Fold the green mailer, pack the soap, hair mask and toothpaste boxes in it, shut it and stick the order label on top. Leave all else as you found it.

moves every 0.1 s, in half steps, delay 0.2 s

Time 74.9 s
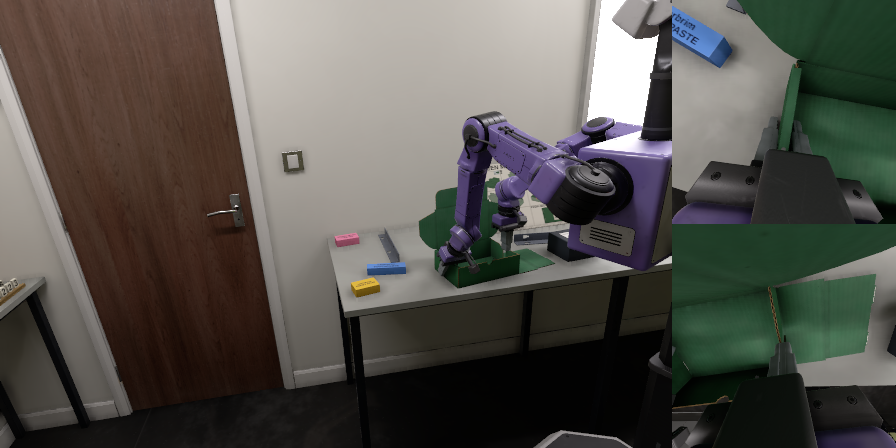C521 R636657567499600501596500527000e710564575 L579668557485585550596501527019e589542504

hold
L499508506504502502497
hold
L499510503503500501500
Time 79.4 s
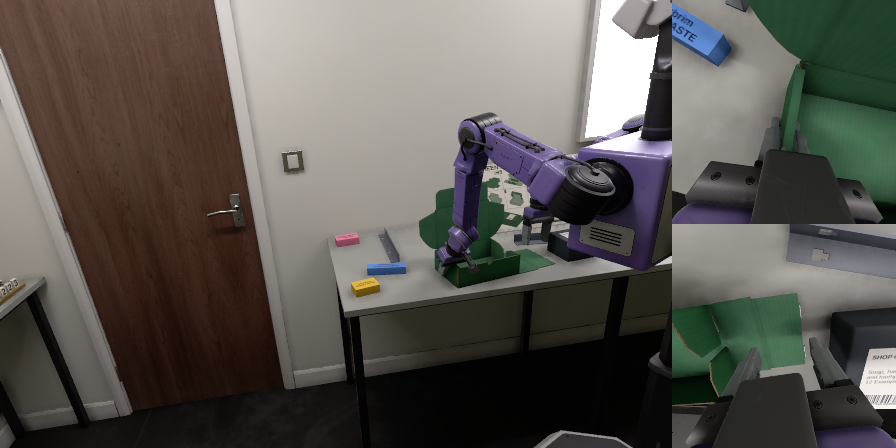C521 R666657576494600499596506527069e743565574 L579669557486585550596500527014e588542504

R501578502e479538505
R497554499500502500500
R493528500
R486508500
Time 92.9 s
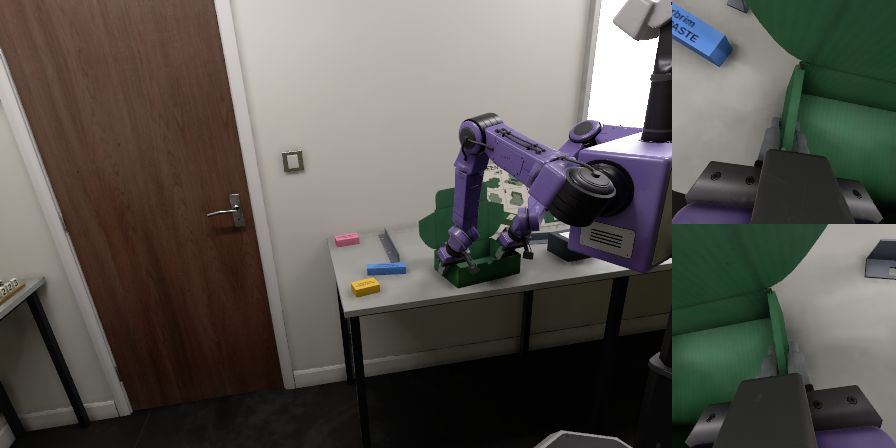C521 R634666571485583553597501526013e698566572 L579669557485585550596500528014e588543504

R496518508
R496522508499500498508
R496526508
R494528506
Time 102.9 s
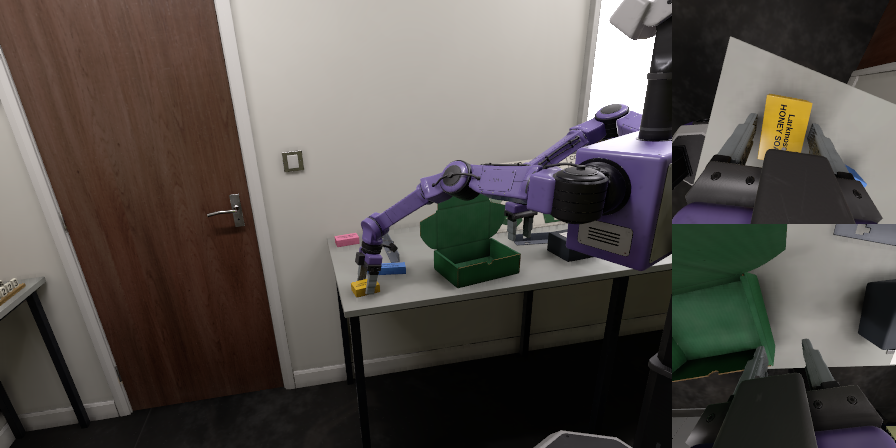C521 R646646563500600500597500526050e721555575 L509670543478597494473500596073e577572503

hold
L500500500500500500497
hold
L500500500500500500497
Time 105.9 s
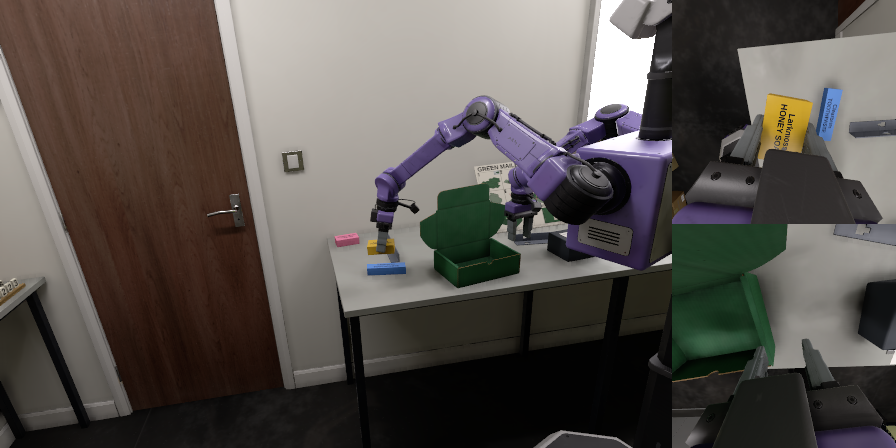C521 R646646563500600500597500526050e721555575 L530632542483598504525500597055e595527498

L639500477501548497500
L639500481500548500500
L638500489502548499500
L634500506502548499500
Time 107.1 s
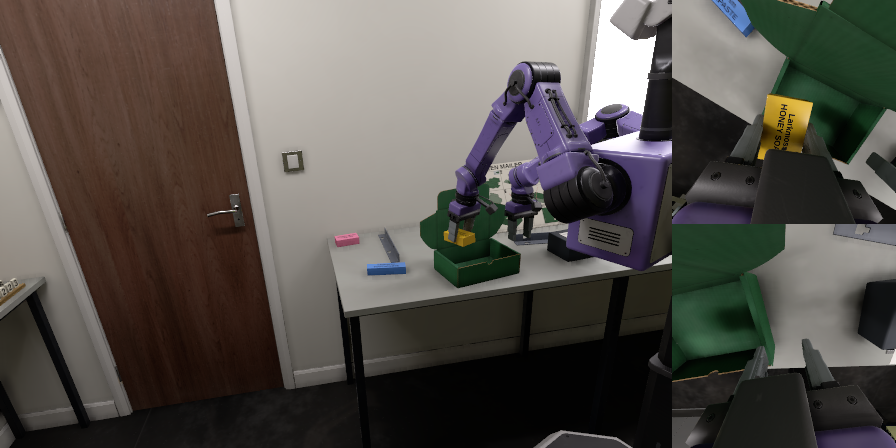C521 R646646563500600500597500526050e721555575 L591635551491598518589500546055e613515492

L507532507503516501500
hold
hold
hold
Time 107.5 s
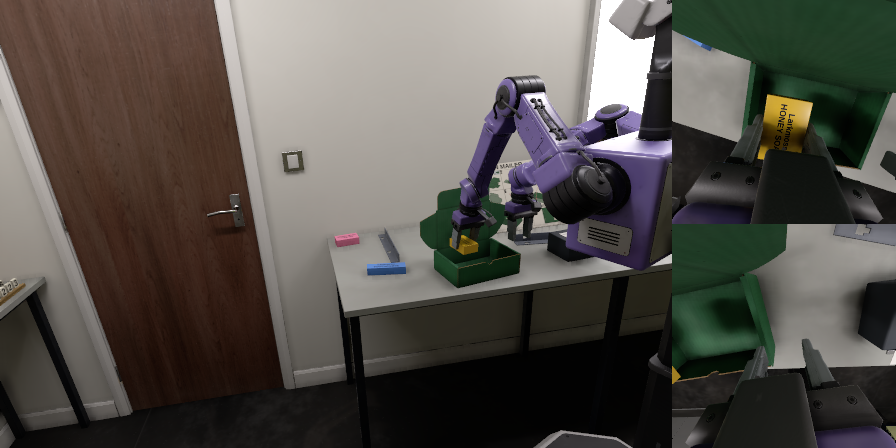C521 R646646563500600500597500526050e721555575 L595645556494598521596500527055e609521498

L495530513500502500500
L491562526
L489584534
R498500501 L489582534
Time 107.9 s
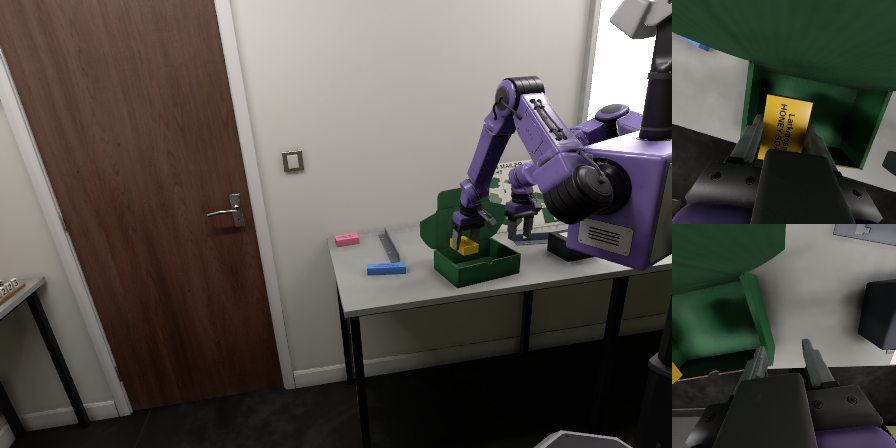C521 R646646563500600501597500526050e721555575 L595647557494597522596500526055e608526501

L492572527
L495562521
L497546517
L496534515
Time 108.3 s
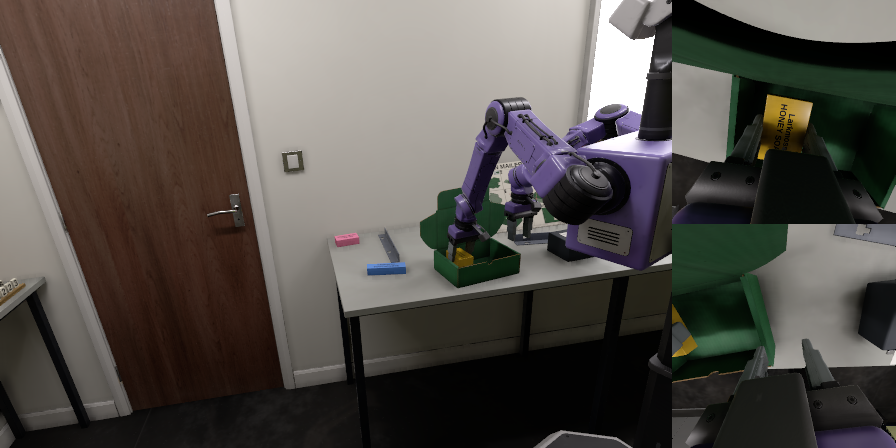C521 R645646564500600500597500526050e721555575 L594660562494598521597500526055e606535506

L495524511
L498518504
hold
hold
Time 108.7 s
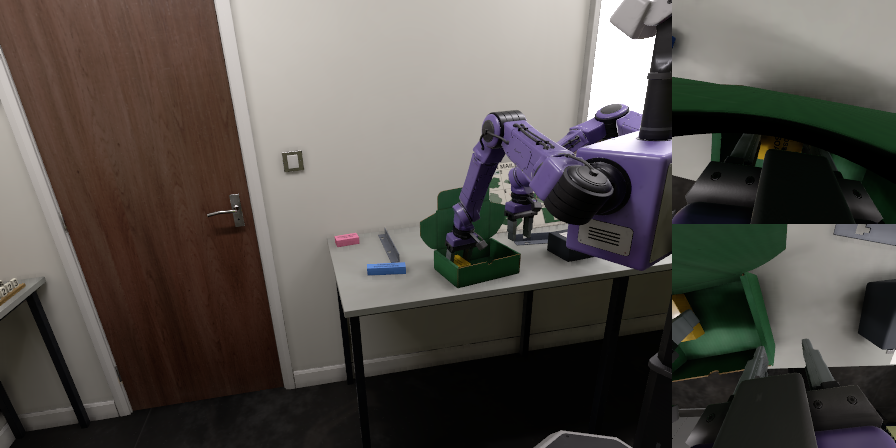C521 R646646563500600500597500526050e721555575 L593668565494598521597500526055e605543510

hold
L500500500
hold
L500500500500500500506
hold
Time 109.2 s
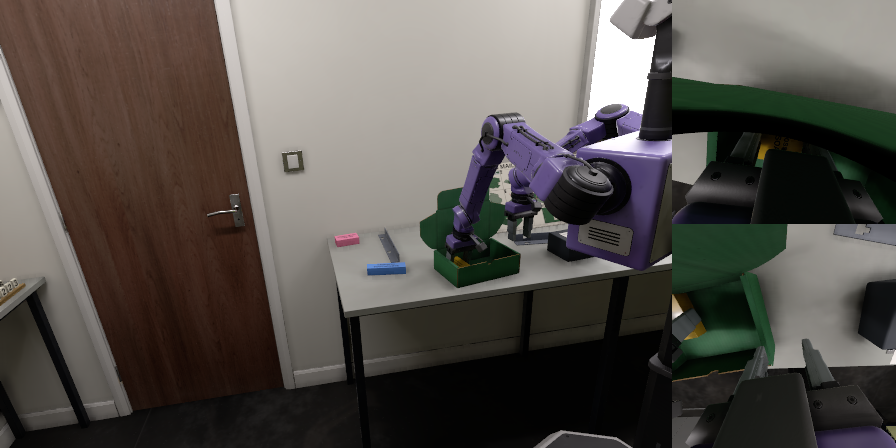C521 R646646563500600500597500526050e721555575 L593669565494597522597500526055e605544510

L500498500
L500486500
L500470500
L502446496
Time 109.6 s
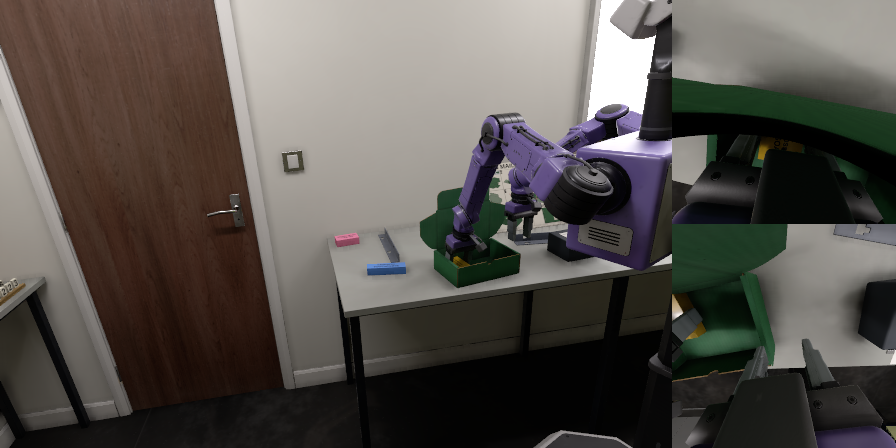C521 R646646563500600500597500526050e721555575 L593669565494597522597500526061e605544510

L505428489
L508420476
L509420463
L512424453
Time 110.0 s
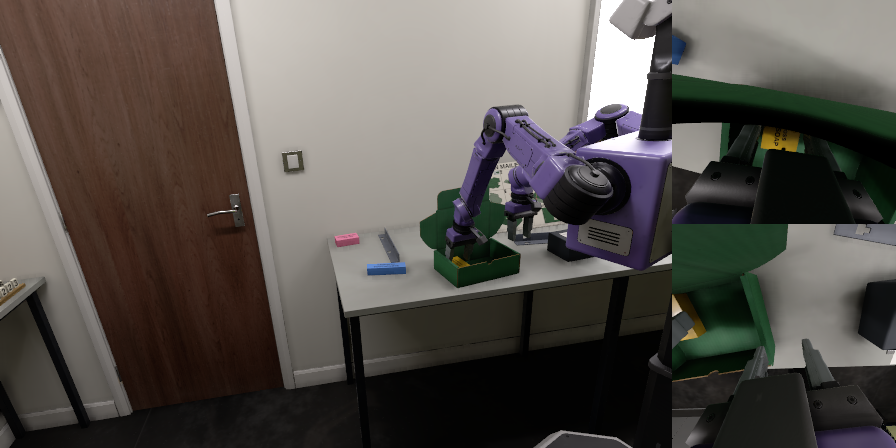C521 R645646563500600500597500526050e721555575 L593661564494597522597500526061e606537507

L512432451
L511454463
hold
hold
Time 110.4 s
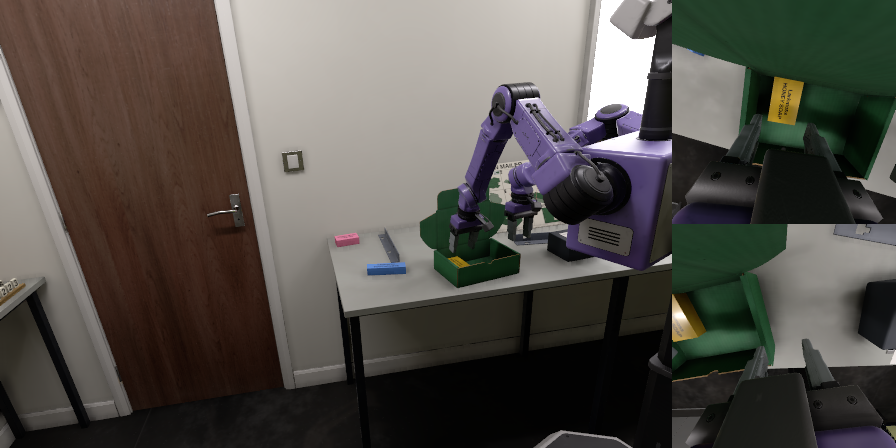C521 R646646563500600500597500526050e721555575 L595647557494597522597500526061e608524499

hold
hold
hold
hold
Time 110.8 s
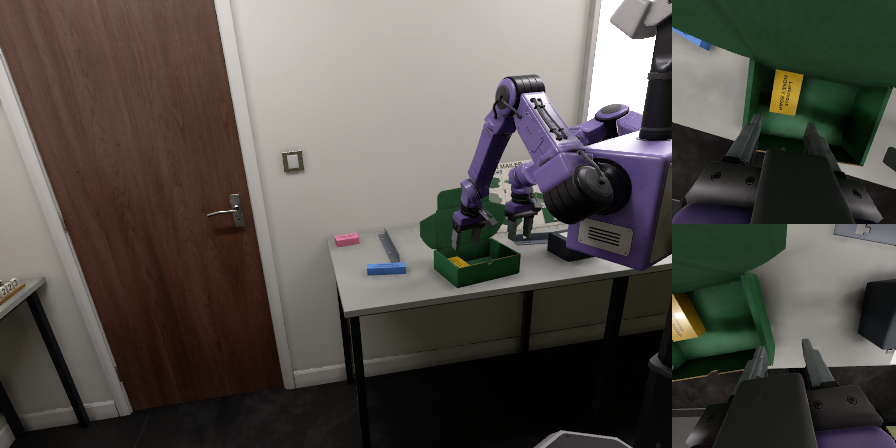C521 R646646563500600500597500526050e721555575 L596644555494597522597500526061e609521497

Le488500496
hold
Le477500494
hold
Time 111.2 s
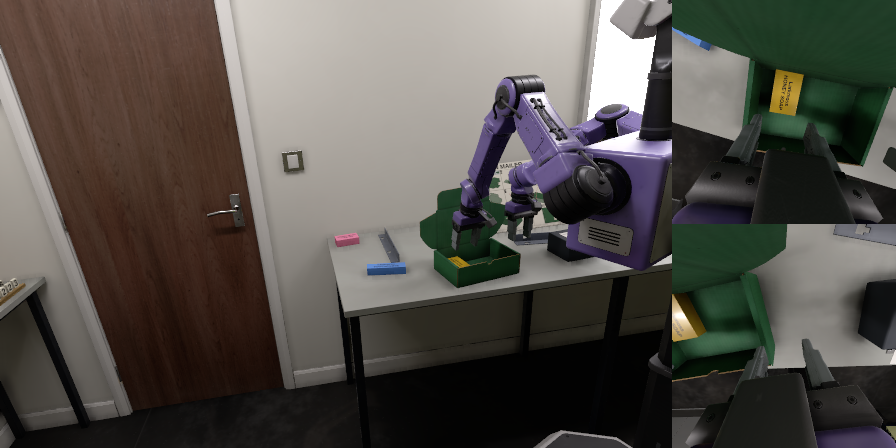C521 R646646563500600500597500526050e721555575 L596644555494597522597500526061e607521497

hold
hold
hold
B498500503
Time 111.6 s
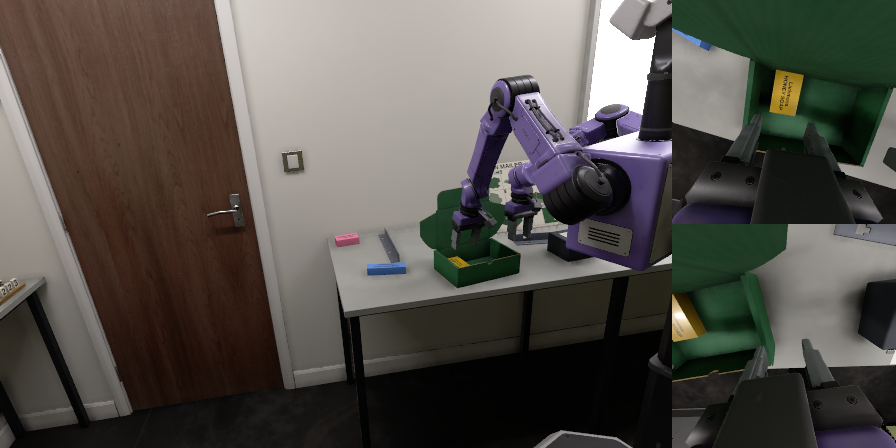C521 R645646563500600500597500526050e721555575 L595644555494597522597500526061e605521496

B491500512
B482500526
L498498494 B471499540
B463498552
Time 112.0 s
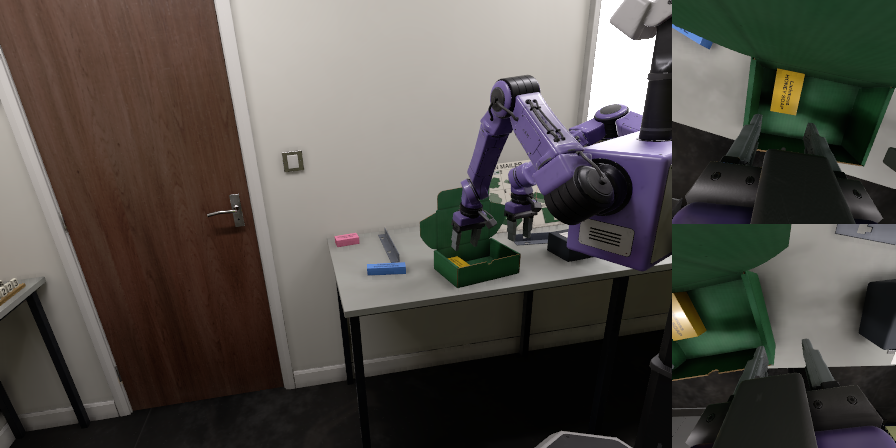C521 R644646561500600500596500528050e718555574 L594645552493598521596500528061e606521491

R500496493 L499496491 B455498562
B450497569
B446497575
R502500499 L502498499 B445496578
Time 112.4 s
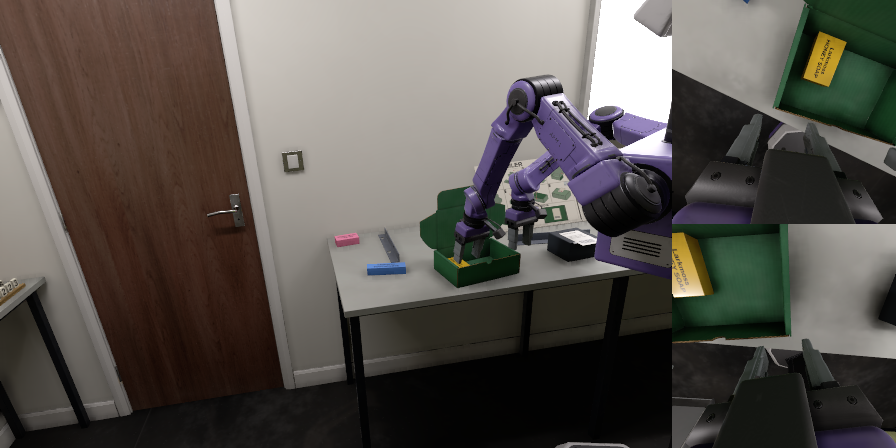C521 R637646541500600500590500543050e708555564 L589645523490597520590500543061e611521463

B445496577
B447496575
B451497568
B458497560
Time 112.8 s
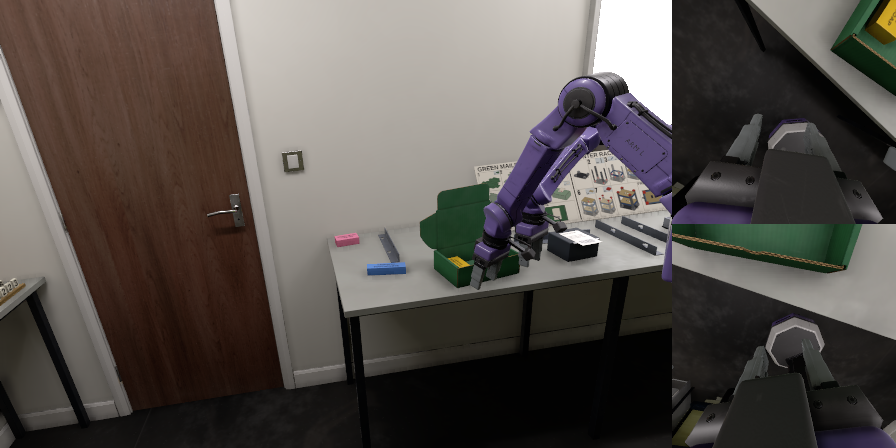C521 R633646510500600500579500562050e696555549 L591644483486597518579500562061e625521429

B465498549
L499502506 B473499537
R498502504 B483499522
L499502506 B493499511
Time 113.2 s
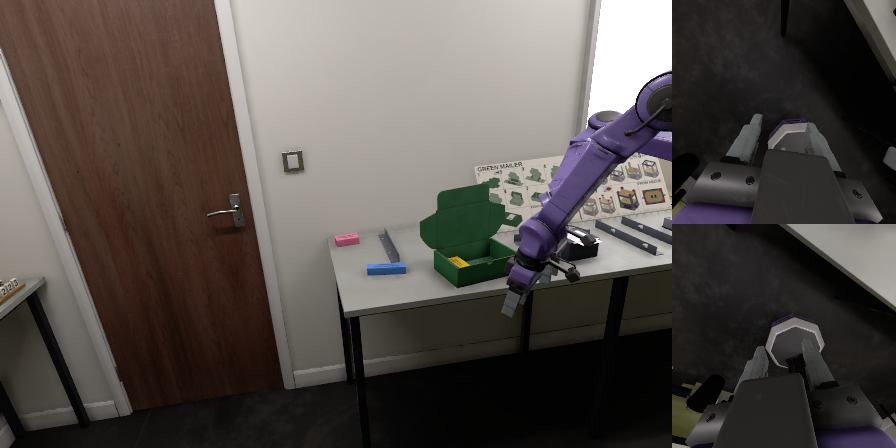C521 R635645488499600501567500574050e691555538 L598644454483597515567500574061e638521409

R499502506 L497502507 B502499505
B510499506
B517500510
B523500515
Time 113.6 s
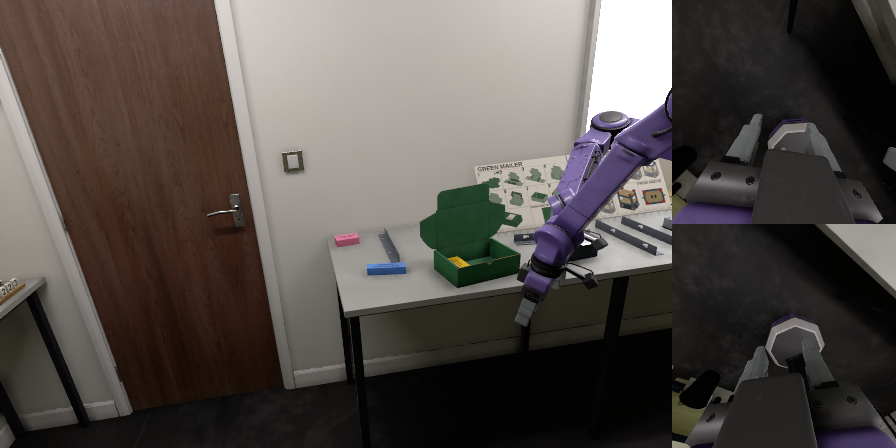C521 R636645485499600500565500576050e690555538 L599644450483597515565500576061e639521408

B530500518
R497500499 B536500520
L497502499 B542501523
B548501525
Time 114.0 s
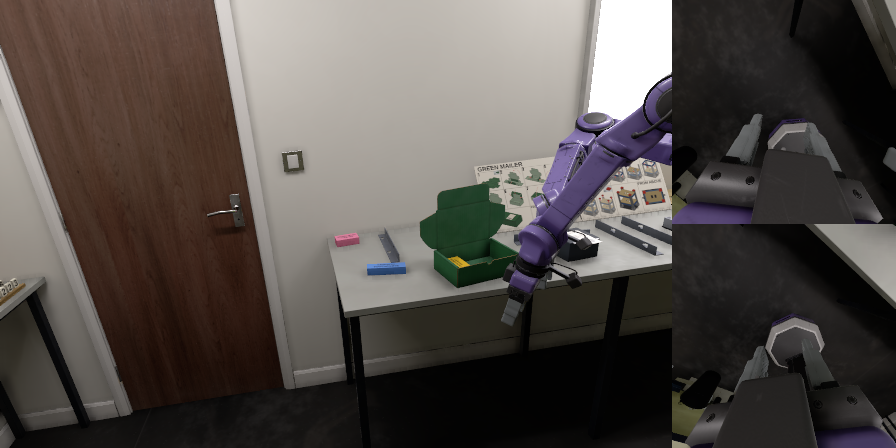C521 R626645487499600500564500577050e680555540 L591644451482597514563500577061e632521409

B554501526
B558501527
B562502531
R499500498 B566502533
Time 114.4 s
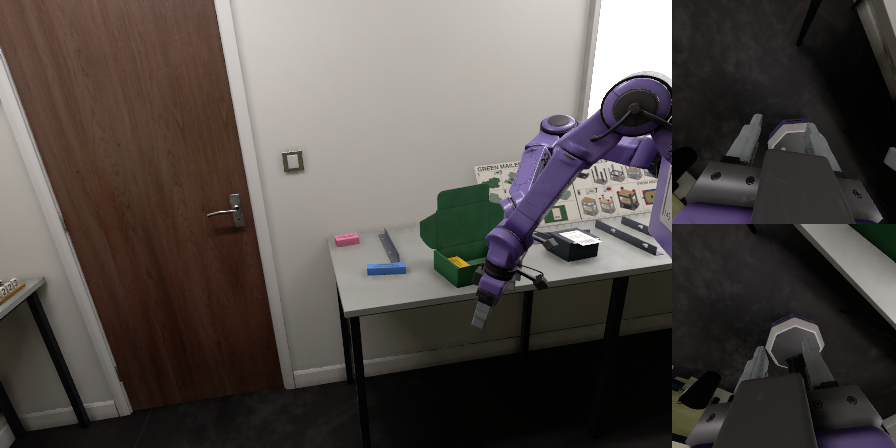C521 R601646489499600500558500581050e648555547 L568644451481597513558500581061e610521412

B570503533
B573503533
B575503534
B576503533
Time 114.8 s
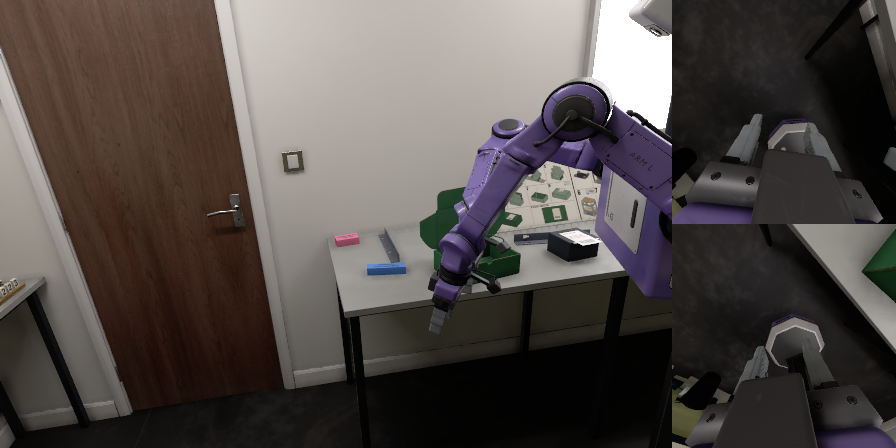C521 R575645489499600500552500586050e620555550 L544644448480597511551500586061e592521413

B577503534
B578503534
B577503533
B576503532
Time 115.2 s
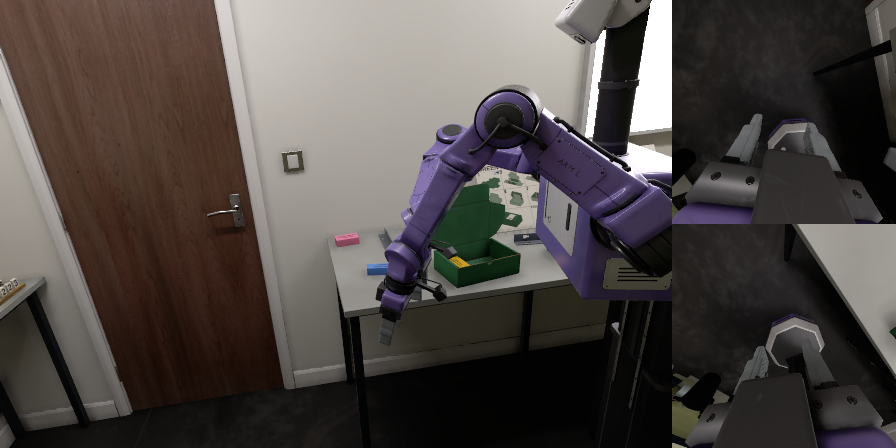C521 R535646486500600500542500591050e568555551 L509644442479597509542500591061e557521412

B574503531
B572503530
B569502528
B566502526
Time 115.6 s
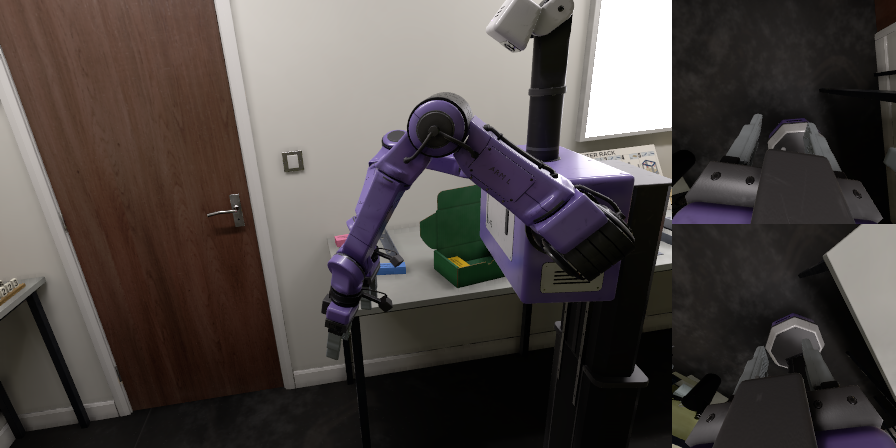C521 R504646481500600500534500594050e537555549 L483644435479597507534500594061e536521409

B562502526
B557502525
B552502522
B547501519
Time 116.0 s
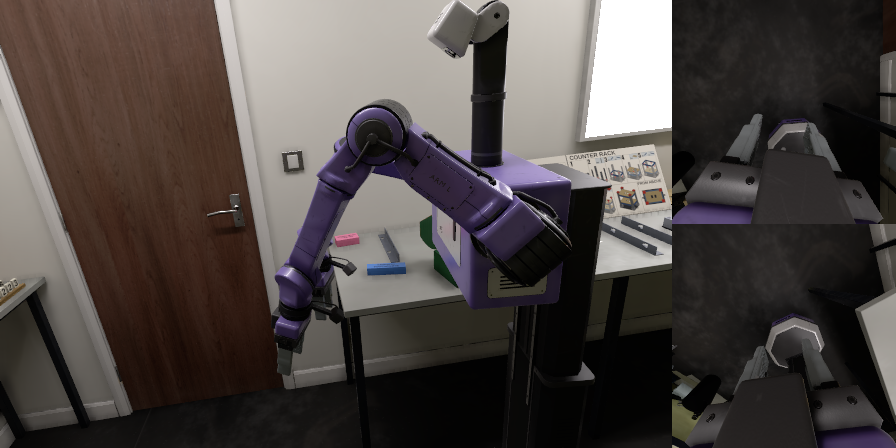C521 R474646473500600500526500597050e502555544 L457645425478597505526500597061e512521405

R503498501 B541501516
L504498502 B535501514
B529501513
B522501509
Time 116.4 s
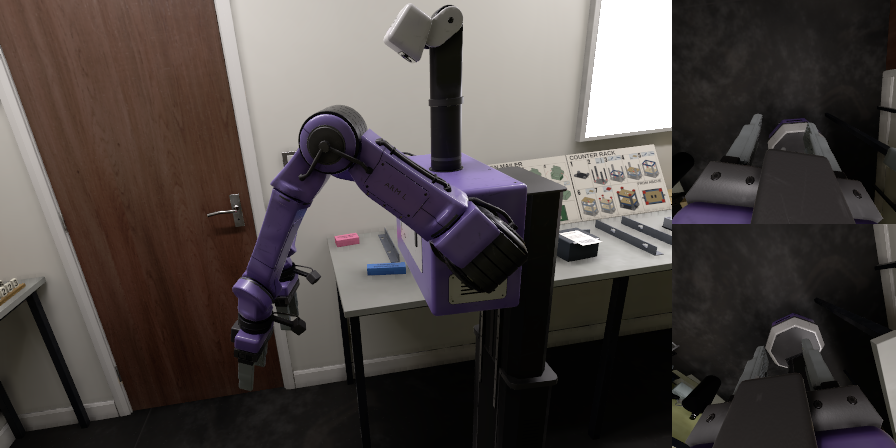C521 R451646465500600500520500598050e472555537 L437645416478597504519500598061e492521399

B515501505
B508501503
hold
hold
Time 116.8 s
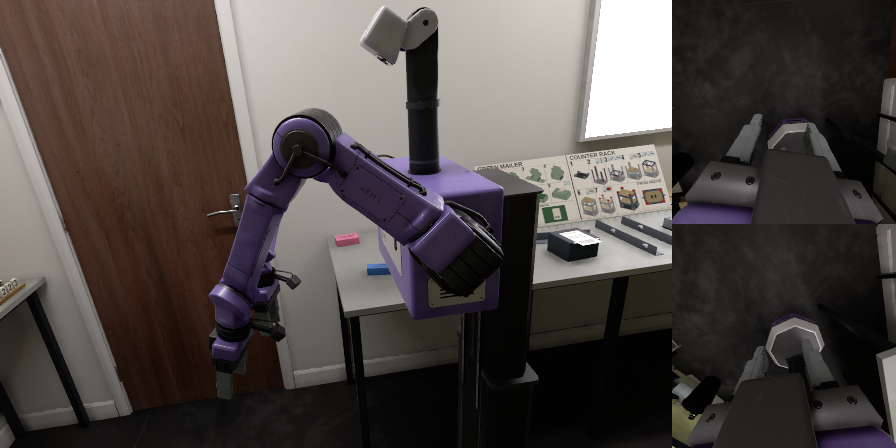C521 R443646462500600500517500598050e464555535 L430645413478598504517500599061e487521398

hold
hold
hold
hold
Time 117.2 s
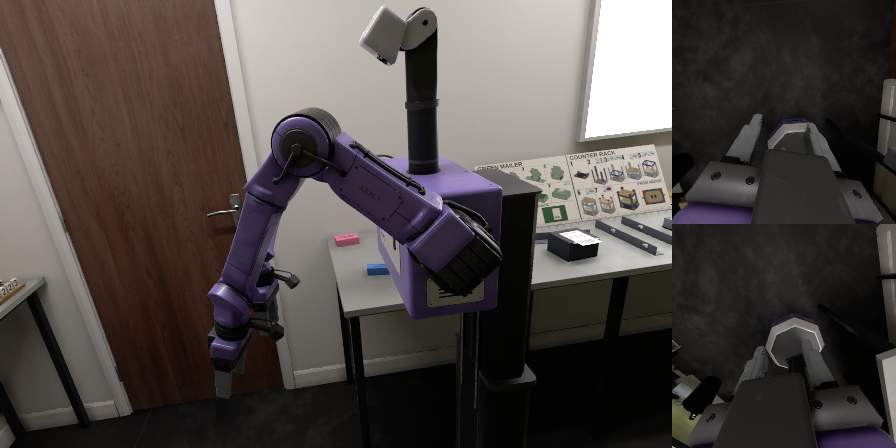C521 R443645462499600500517500598050e463555535 L430644413478597504517500599061e486521398

hold
hold
R500466500500498500503 B500500500
R500432500
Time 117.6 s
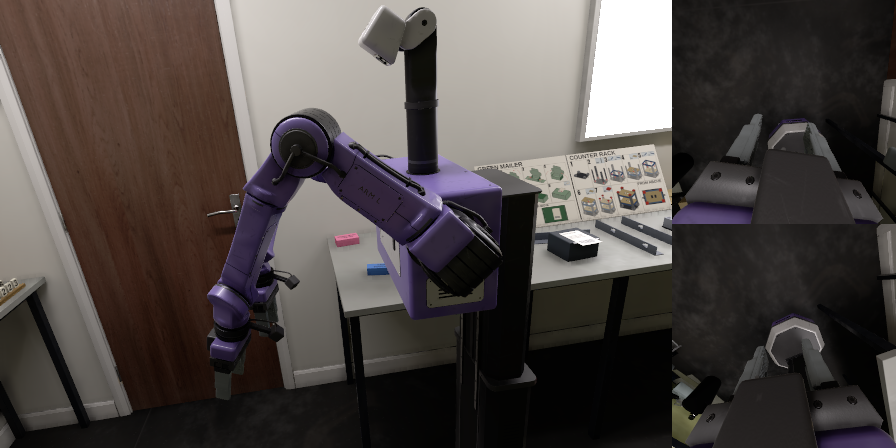C521 R442646462500600500517500599050e463555535 L429644413478597503517500599061e486521397

R500404500503496501500e518450512
R503398501503496501500e519452511
R500394500504494499500e520452508
R500390500503496501504e523452509
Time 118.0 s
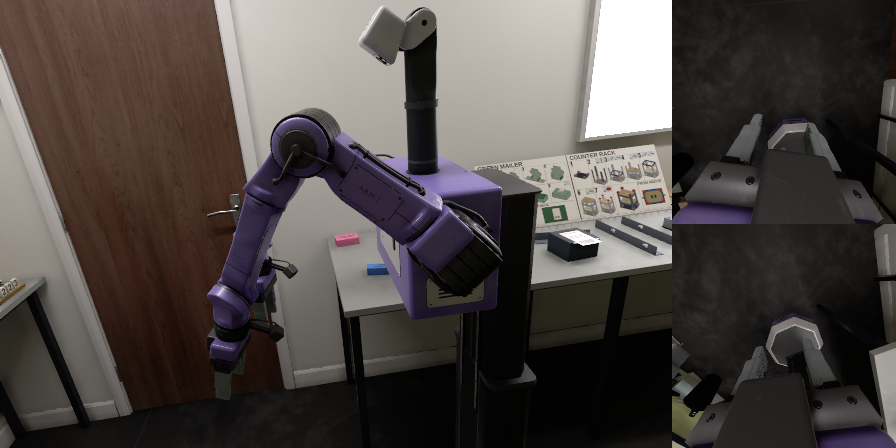C521 R442634462499600501516500599053e466547537 L429644413478597504517500599061e486521397

R502388506503494501500
R505388514
R512396535503496498500
R519406560503496498504e548468550
